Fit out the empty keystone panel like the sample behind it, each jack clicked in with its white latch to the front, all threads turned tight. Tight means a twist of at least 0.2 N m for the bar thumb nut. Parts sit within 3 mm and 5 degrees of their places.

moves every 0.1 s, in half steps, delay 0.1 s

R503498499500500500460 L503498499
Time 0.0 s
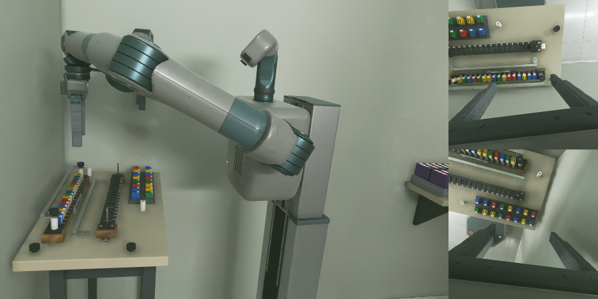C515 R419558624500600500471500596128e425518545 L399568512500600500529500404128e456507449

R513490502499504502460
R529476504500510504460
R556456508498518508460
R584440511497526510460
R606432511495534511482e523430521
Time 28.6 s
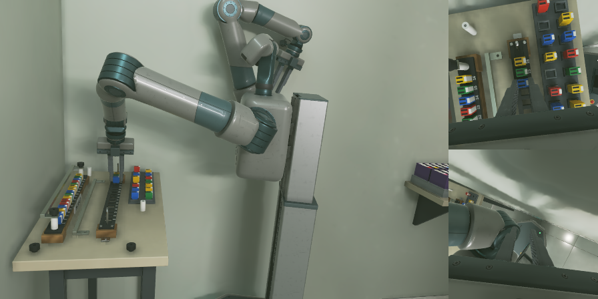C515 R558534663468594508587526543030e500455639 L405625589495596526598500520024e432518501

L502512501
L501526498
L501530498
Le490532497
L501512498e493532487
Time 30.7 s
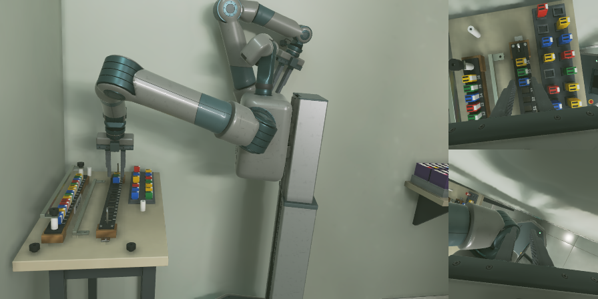C515 R558534663468594508587526543030e500455639 L405618588495596527598500520037e433518497

L516452582e492468572
L521478609
L524492624
L526498630
L527498628
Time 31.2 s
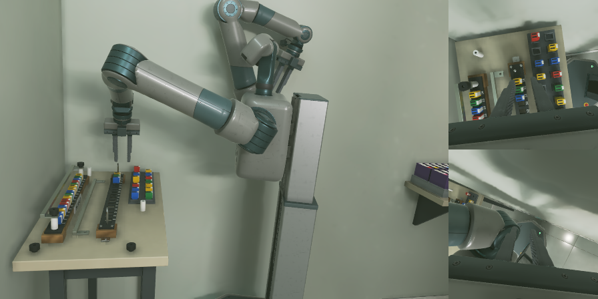C515 R558534663468594508587526543030e500455639 L408609604495596527598500520037e432512510

L527498628
L527500628e496504623
L523514613
L518538588
L513562554
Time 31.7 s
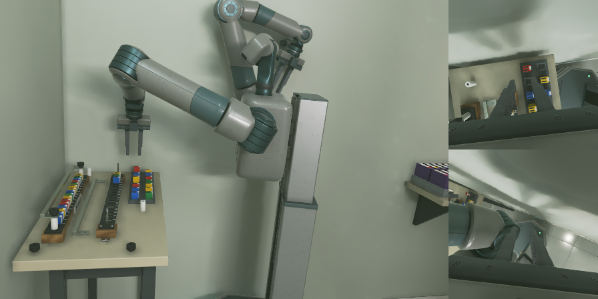C515 R558534663468594508587526543030e500455639 L413609630495596526598500520037e431512535

L507574526
L503566508
hold
L503518499
hold
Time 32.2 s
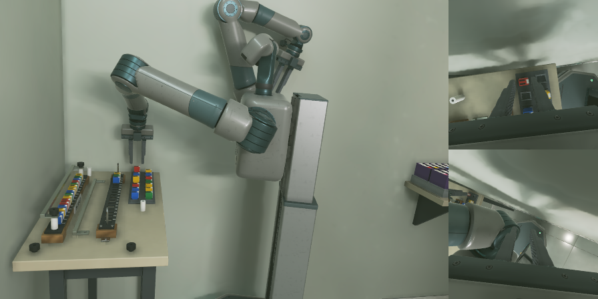C515 R558534663468594508587526543030e500455639 L414622637495596527598500520037e429520543

hold
hold
L501516498
L501534498
L501540498
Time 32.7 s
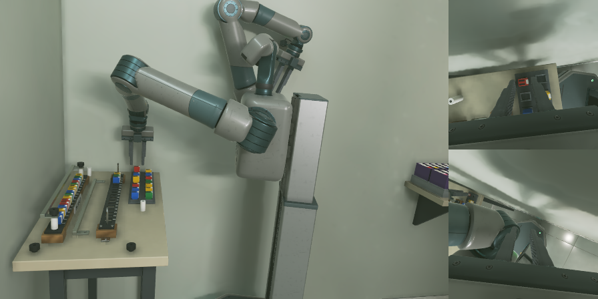C515 R558534664468594508587526543030e500455639 L414623637495596527598500520037e429520543

L501532498
hold
hold
L503500499
L503498499499500502463
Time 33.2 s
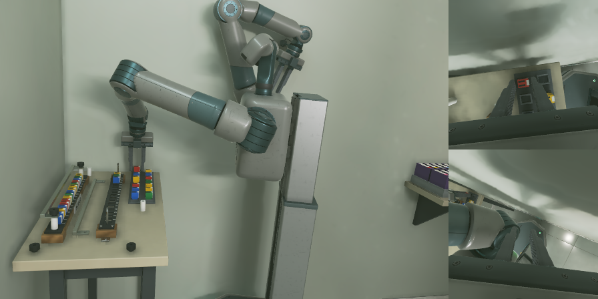C515 R558534664468594508587526543030e500455639 L414629637495596527598500520037e428524545

hold
L501498498
hold
L501496498
L501488498
L503472499
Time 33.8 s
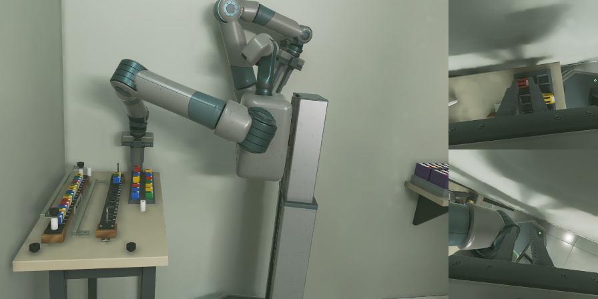C515 R558534664468594508587526543030e500455639 L414629637494596526598500520024e428523545

L503442499
L503414499503500499500
L502392496504500500500e515448470
L500390487506500501500e517446457
L497414453506500501500e512456432
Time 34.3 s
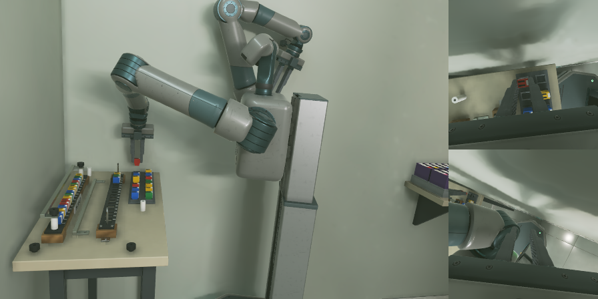C515 R558534664468594508587526543030e500455639 L414618637494596527598500520024e429517542

L492446419506500501500e507472403
L487474388506500501500e504488377
L485490371506500501500e506500364
L485496367509500500500e512506358
L485498367508500502500
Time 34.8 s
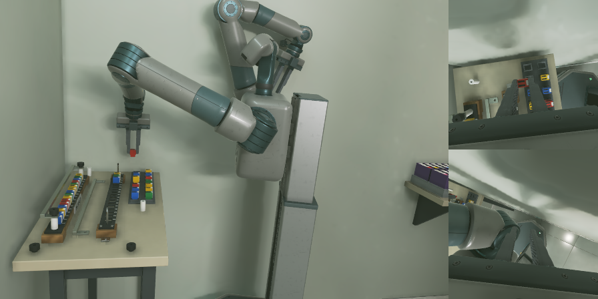C515 R558534664468594508587526543030e500455639 L412606622493595532598501520024e431511523

L485498367506502501500
L487498368506500501500
L487500368506500501500
L486508374506500501500e539530374
L489534402e526538410
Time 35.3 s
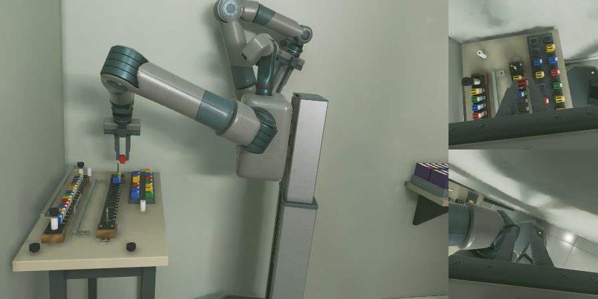C515 R558534663468594508587526543030e500455639 L408606595492592537598500520024e436514494

L493562438503500499500e508544450
L498582472
L500586491500500500500
L503568499
L503546499
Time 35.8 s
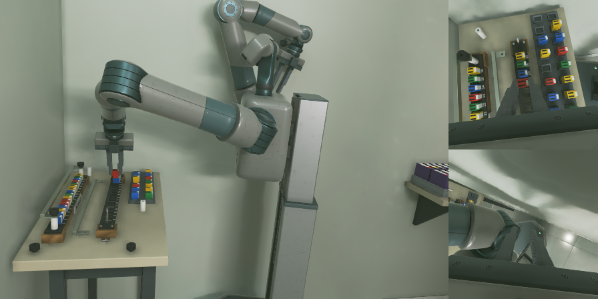C515 R558534663468594508587526543030e500455639 L406617582492592539598500520024e438522482

L504524493
L505512489497500501500
L503508499486500497500
L500510509470500494500
L501510512470500494500
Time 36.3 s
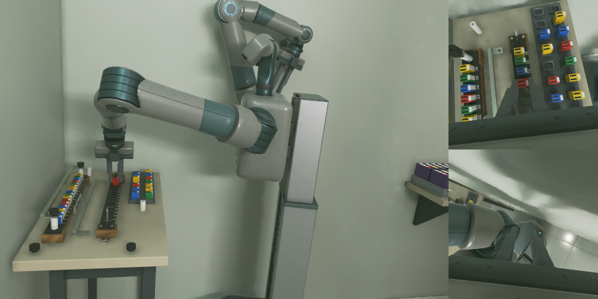C515 R559534663468594508587526543030e500455639 L406623582492591539598500520024e437525482

L502508510479500496500
L499506506
hold
hold
hold
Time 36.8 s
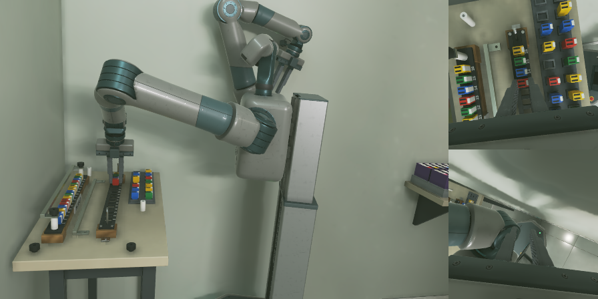C515 R558534663468594508587526543030e500455639 L406625582495596526598500520024e434522493

L500512500
L501526498e494512504
L501532498
L501528498
L501512498
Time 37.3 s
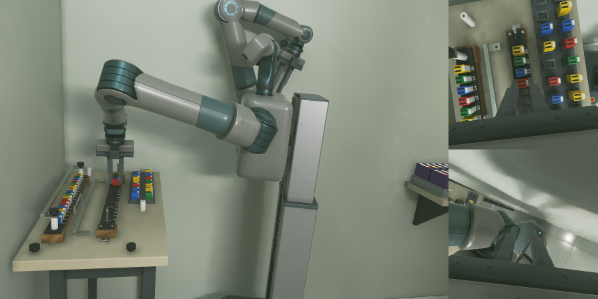C515 R559534663467594508587526543030e500455639 L406625582494596527598500520024e434522492

L501494498
L501492498
L501490498
hold
hold
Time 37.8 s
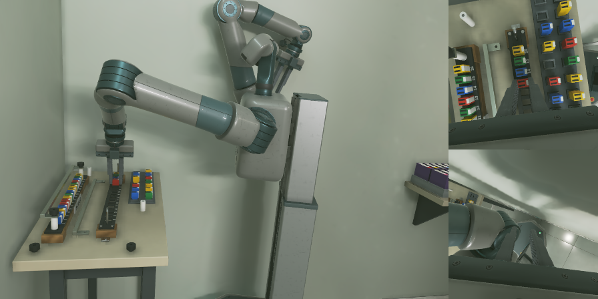C515 R558534663468594508587526543030e500455639 L406625582495596527598500520024e434522492

hold
hold
L501490498499500502513
hold
hold
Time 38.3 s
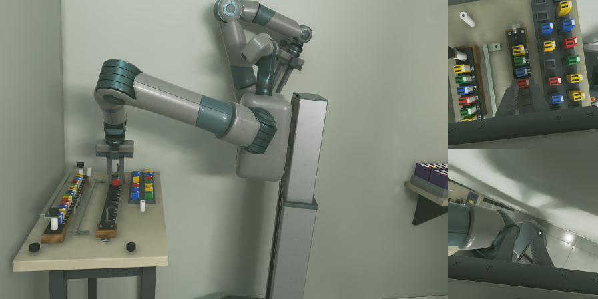C515 R558534663468594508587526543030e500455639 L406625582494596527598500520036e434522492

hold
L504484502498500499500
L509460505496500498500
L529446515490500497500
L559454530482500495500e502442562
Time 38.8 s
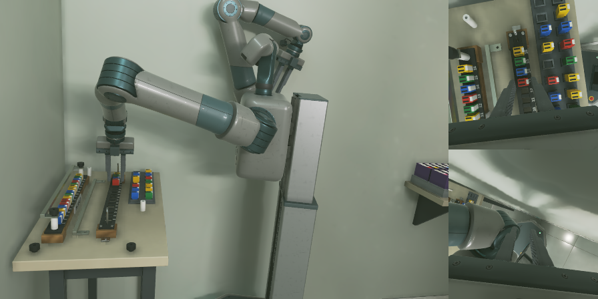C515 R558534663468594508587526543030e500455639 L406621582495596526598500520037e434520492

L586472546476500494500
L603488557471500494500
L610498558471500494500
L611504556471500494500
L595516546476500494500
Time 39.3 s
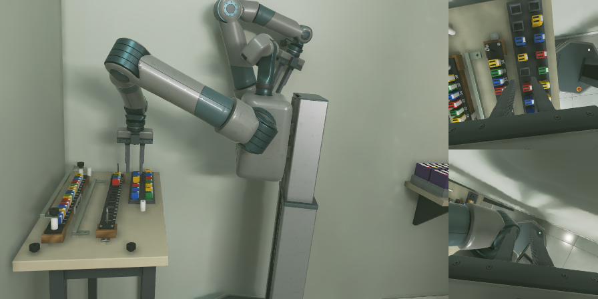C515 R558534663468594508587526543030e500455639 L424617592498600509598500520037e434508510

L569534533484500496500e494496596
L540540518
hold
hold
L503502499500500500500
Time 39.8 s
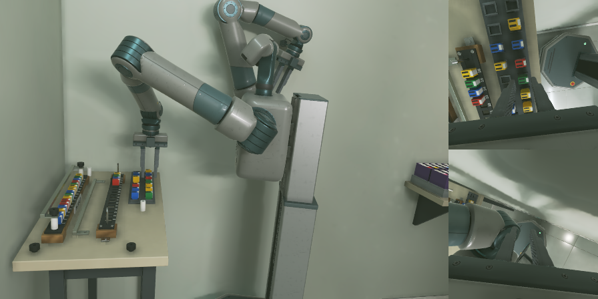C515 R558534664468594508587526543030e500455639 L435623597500600500598500520037e433506527

hold
hold
hold
hold
L500518500
L500536500
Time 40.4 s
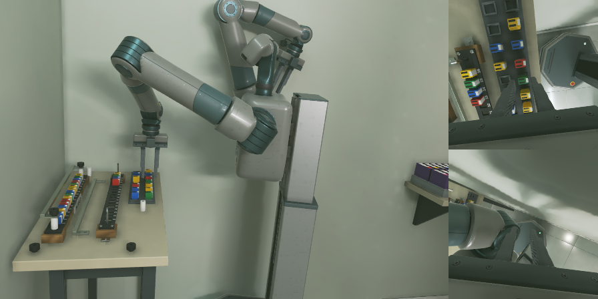C515 R558534663468594508587526543030e500455639 L435623597500600500598500520037e433507528

L502542501
L500532500
L500516500
L503506499
hold
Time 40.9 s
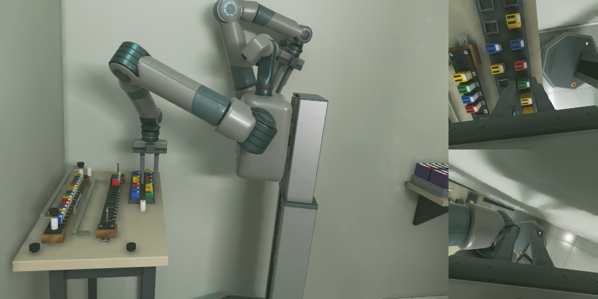C515 R558534663468594508587526543030e500455639 L435629597500600500598500520037e431511530

L503500499500500500463
hold
hold
hold
L502496501
L502488501
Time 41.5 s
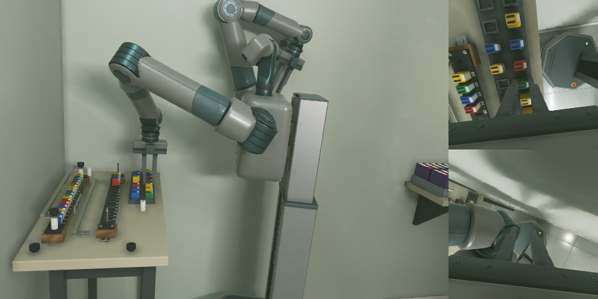C515 R558534663468594508587526543030e500455639 L435629597500600500598500520024e431511530

L503474499
L503446499502500501500
L499424497504500502500
L483420485506500501500
L464434468508500502500e517476428
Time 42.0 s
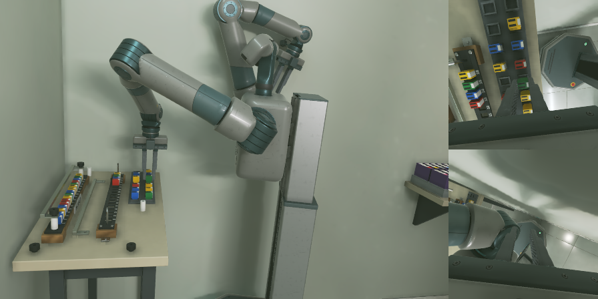C515 R558534663468594508587526543030e500455639 L435623597500600501598500520024e433507527

L439458449511500501500e510498409
L421478435511500501500
L408492424513500502500
L406500421512500504500
L408506424512500504500
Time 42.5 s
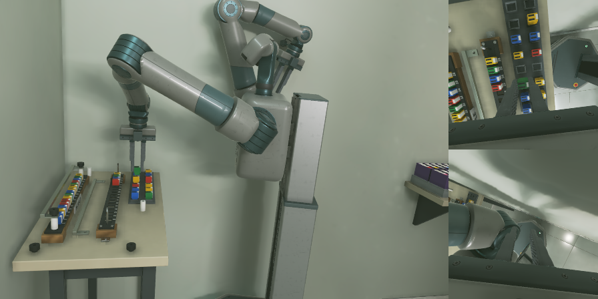C515 R558534663468594508587526543030e500455639 L423614588499600507598499520024e435507509

L420516432509500505500
L445536454505500503500
L471550474e490536484
L491552491e487528503
L497538496e490518506
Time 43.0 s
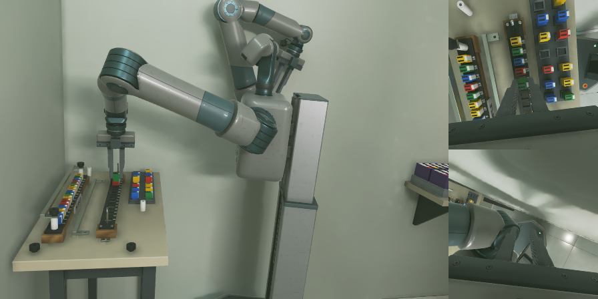C515 R558534663468594508587526543030e500455639 L408619576498599514598500520024e435515495

L504522493
L505512489497500501500
L502510496486500497500
L500510509471500494500
L499510511470500494500
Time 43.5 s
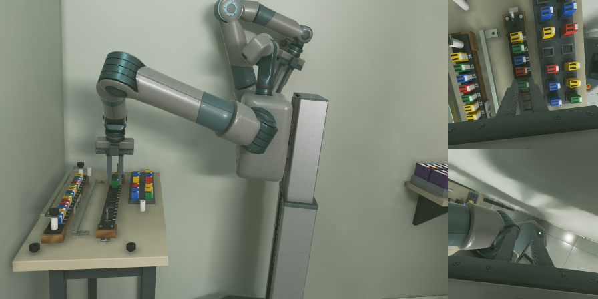C515 R559534663468594508587526543030e500455639 L407624575497599513598500520024e434517496

hold
hold
hold
hold
hold
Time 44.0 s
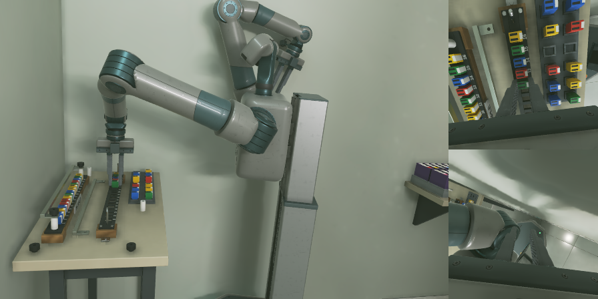C515 R558534663468594508587526543030e500455639 L407625576500600499598500520024e432516507

L502512501
L501526498
L501530498
hold
L501512498
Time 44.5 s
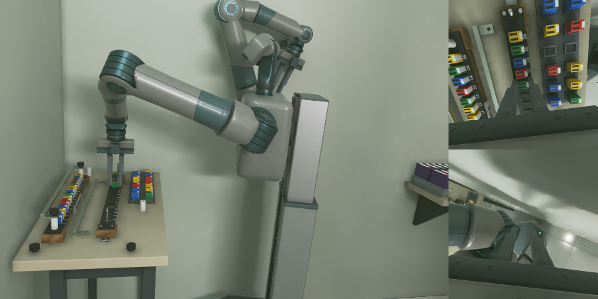C515 R559534663467594508587526543030e500455639 L407626576500600500598500520024e431517507

L501496498
L501492498
hold
hold
hold
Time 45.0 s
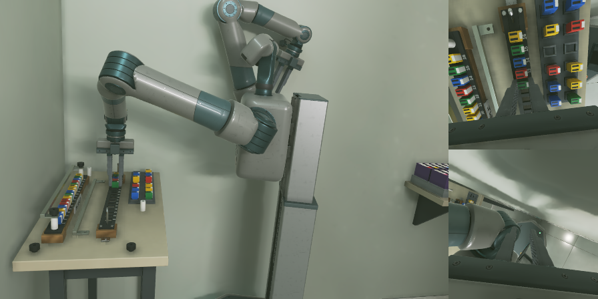C515 R558534663468594508587526543030e500455639 L407626576500600500598500520024e431517506

hold
hold
L500492500500500500513
hold
hold
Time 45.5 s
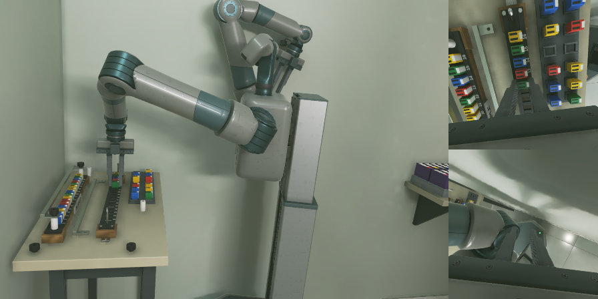C515 R558534663468594508587526543030e500455639 L407626576500600500598500520036e431517506

hold
L503482504
L505456507e511472505
L514442530
L528450564502500501500
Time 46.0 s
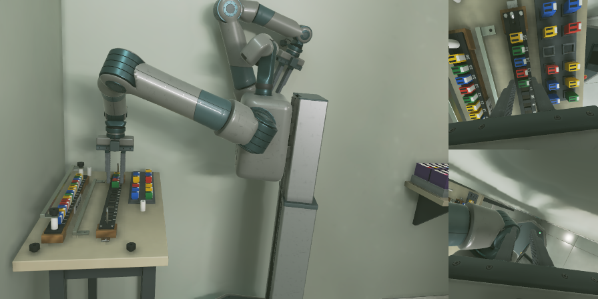C515 R558534663468594508587526543030e500455639 L407622577500600500598500520037e432515506

L541470595
L547488616504500502500
L549496624
L551498625504500500500e493496606
L554498624
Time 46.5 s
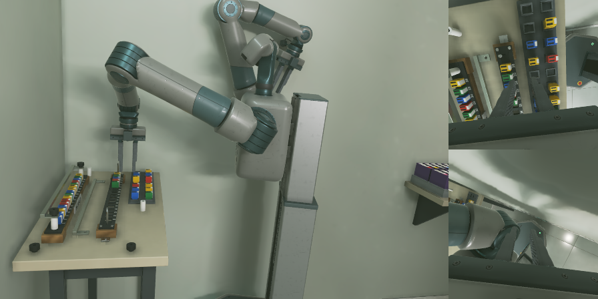C515 R558534663468594508587526543030e500455639 L415617596499600502598500520037e432510519

L554498624504500500500
L552500623
L550504622504500502500
L543514605504500502500
L532534574
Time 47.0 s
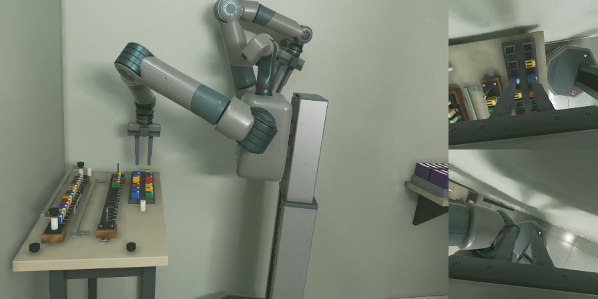C515 R558534663468594508587526543030e500455639 L425617621499600503598500520037e432511541

L520538544
L511530519
hold
hold
hold
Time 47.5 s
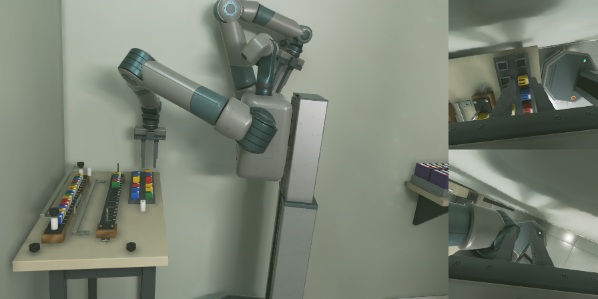C515 R558534664468594508587526543030e500455639 L428623629499600504598500520037e432515552

L502498496
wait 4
L502498496
hold
hold
L501498498
hold
L501502498
L503518499e499508506
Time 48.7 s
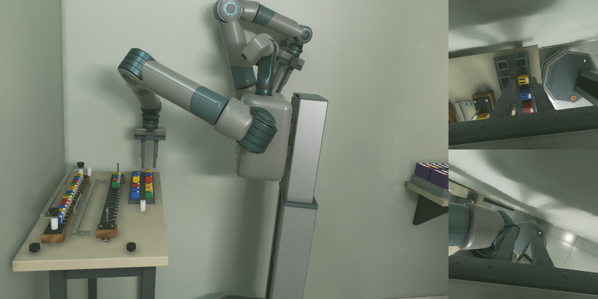C515 R558534664468594508587526543030e500455639 L428623629499600504598500520037e432515551

L503534499e495520511
L503538499e495522511
L501530498e494520508
L500516500e496512503
Le497506501
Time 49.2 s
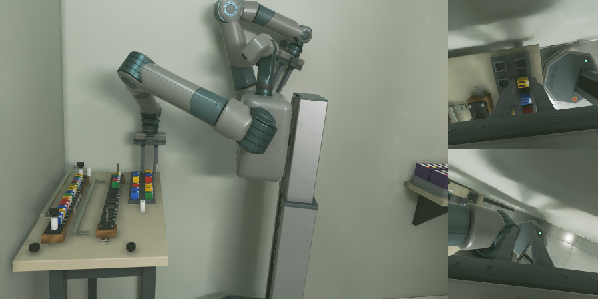C515 R558534664468594508587526543030e500455639 L428629629499600504598500520037e431517553

hold
L503500499502500501463
hold
L502500496
hold
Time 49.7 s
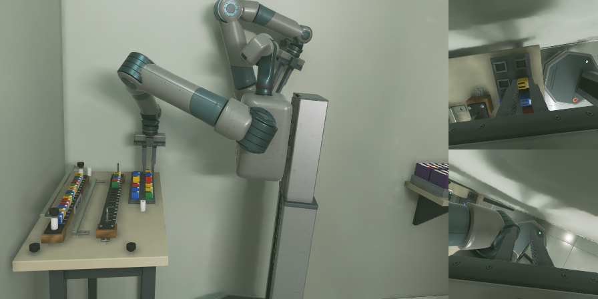C515 R558534664468594508587526543030e500455639 L428629629498600505598501520024e431518553

L502498496
L502488496
L504474497
L503442499
L500418496502500501500
L492418471504500500500
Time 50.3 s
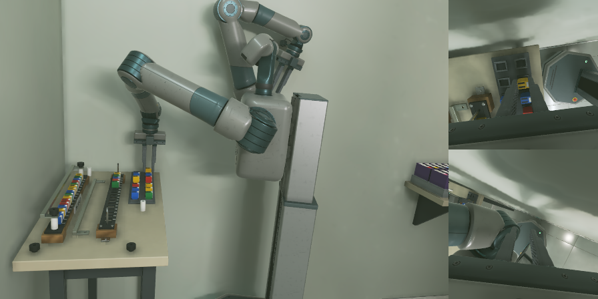C515 R558534664468594508587526543030e500455639 L428626629499600505598500520024e432516552

L483436440504500500500e504462421
L472462405506500501500e499474392
L464482385506500501500e496484375
L462492373508500502500e498496362
L462498368508500502500e502504360
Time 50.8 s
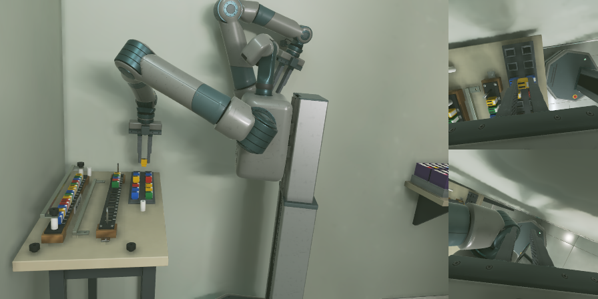C515 R558534664468594508587526543030e500455639 L424614617498600509598501520024e433508536

L460498367508500502500e508508356
L462498368506500501500e513514359
L460498367506500501500e522518361
L461500370506500501500e527522363
L461504375506500501500e530528370
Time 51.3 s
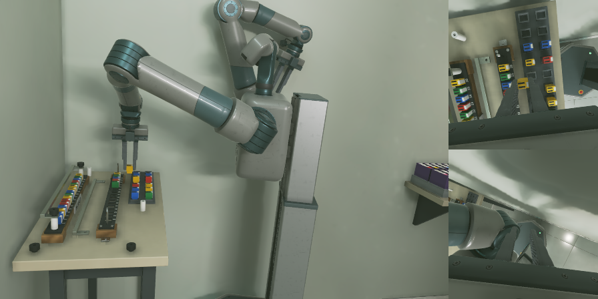C515 R558534663468594508587526543030e500455639 L416614591497599514598500520024e434510507

L466512386506500501500e529532385
L475534418e517534423
L486552452
L496554482
L501542494
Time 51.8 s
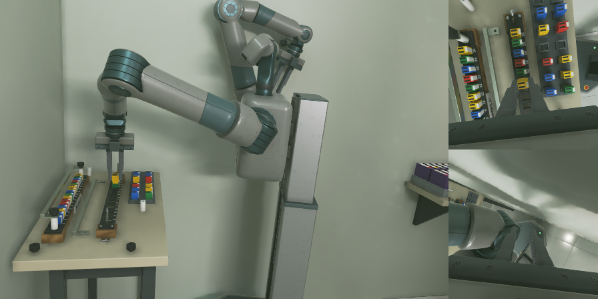C515 R558534663468594508587526543030e500455639 L409619570496598519598500520024e439516486

L504524493
L505512489497500501500e496522489
L504510497486500497500e481522524
L501512507472500493500e466510570
L500512509470500494500e466500579
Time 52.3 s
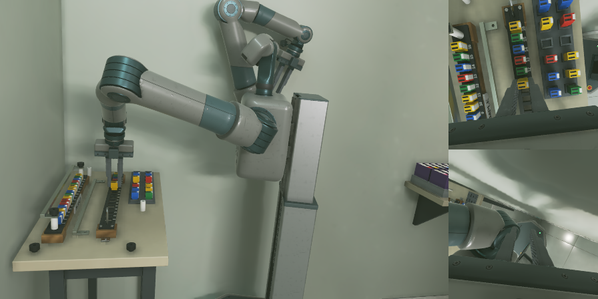C515 R559534663468594508587526543030e500455639 L409623569496598518598501520024e438520485

L500512509
hold
hold
hold
hold
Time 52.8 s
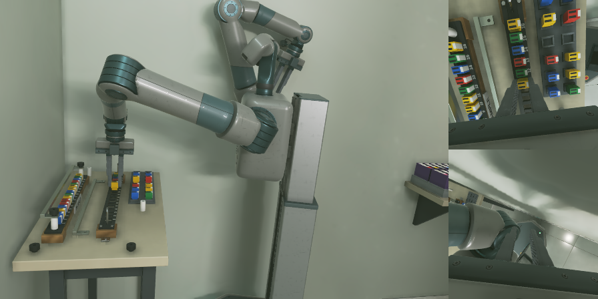C515 R558534663468594508587526543030e500455639 L409624570499600505598500520024e434519495

L501500498
L502492496503500499500
L503488495516500504500
L503488495529500506500
L505488496526500506500
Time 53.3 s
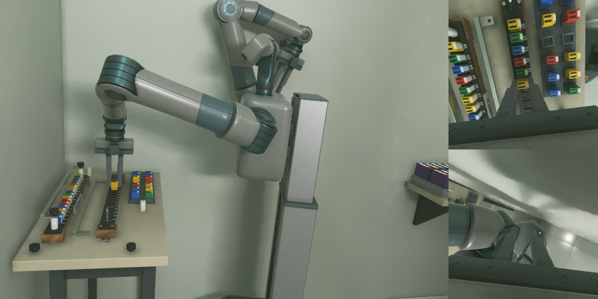C515 R558534663468594508587526543030e500455639 L408623570499600507598500520024e434519493

hold
L503496499506500501500
L501498503
hold
hold
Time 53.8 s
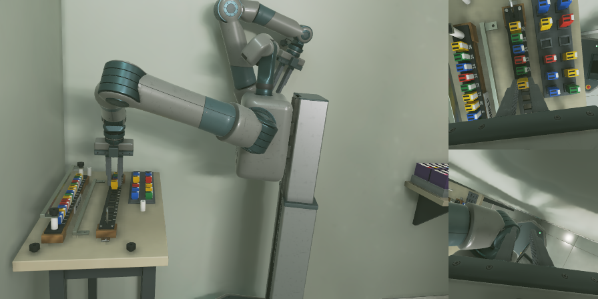C515 R558534663468594508587526543030e500455639 L409622569496598518598500520024e437522484

hold
hold
L505498503
L504498505
hold
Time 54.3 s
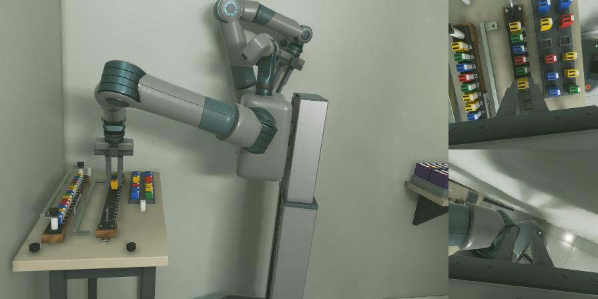C515 R558534663468594508587526543030e500455639 L409622569496598518598500520024e438522484

hold
hold
hold
L503506499
L503514499
L504516493
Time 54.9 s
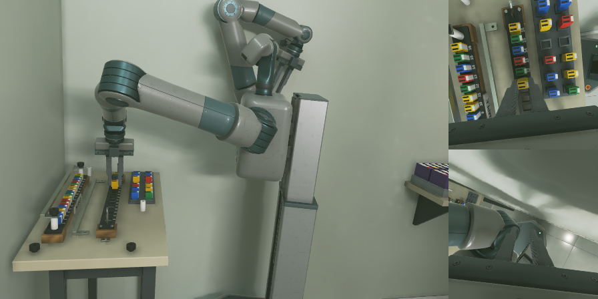C515 R558534663468594508587526543030e500455639 L409623570496598518598500520024e437522484

L504510488497500501500
L504508497486500497500
L501510507471500494500
L499510511470500494500
Le480488562
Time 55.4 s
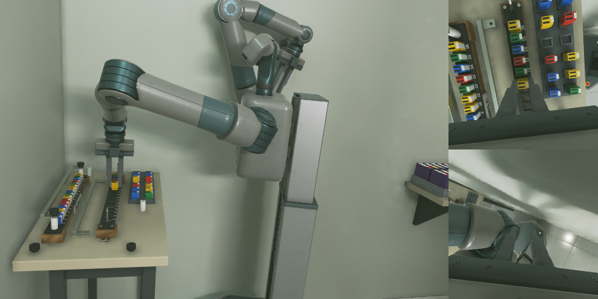C515 R559534663468594508587526543030e500455639 L409624570498599510598500520024e436521488

hold
L503498504
hold
hold
L502512501
